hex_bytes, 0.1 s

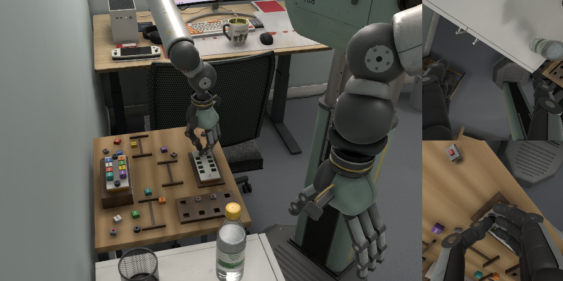R -21 770 991, -1 100 0, 90 1 -44, 3, tips 0 -9 143, 23 9 146, 0 12 147, -23 9 146. L 200 535 458, 0 100 0, -65 0 76, 126, tips 0 76 145, 23 -74 147, 0 -74 147, -23 -74 147. Camera 1629, 0 60 80, 100 -1 0

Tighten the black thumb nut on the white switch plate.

80080080080A7FDAB2F7D800800800800800800800800800800800800800800800800800800000800800800800800800800800800800800800
